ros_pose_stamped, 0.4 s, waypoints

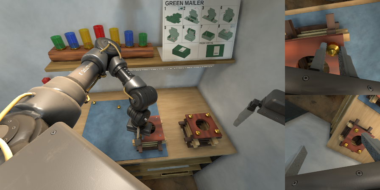R 404 -157 468, 0 0 -100, 19 98 0, 110. L 344 200 169, 0 0 -100, -28 96 0, 25. Base. Head 32 46. Camera 119 43 763, 59 37 -72, 53 -85 0
right_pose: {position: {x: 0.4038, y: -0.1565, z: 0.4681}, orientation: {x: 0.098, y: 0.995, z: 0.001, w: 0.000}}
right_gripper: {position: 0.1100}
left_pose: {position: {x: 0.3444, y: 0.1996, z: 0.1689}, orientation: {x: -0.139, y: 0.990, z: -0.001, w: 0.002}}
left_gripper: {position: 0.0249}
base: {forward: 0.0000, left: 0.0000, turn_left: 0.000}
head: {pan: 0.555, tilt: 0.800}

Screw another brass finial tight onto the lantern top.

right_pose: {position: {x: 0.4038, y: -0.1567, z: 0.4680}, orientation: {x: 0.098, y: 0.995, z: 0.001, w: 0.000}}
left_pose: {position: {x: 0.3439, y: 0.1994, z: 0.1677}, orientation: {x: -0.563, y: 0.826, z: 0.000, w: 0.002}}
left_gripper: {position: 0.0399}
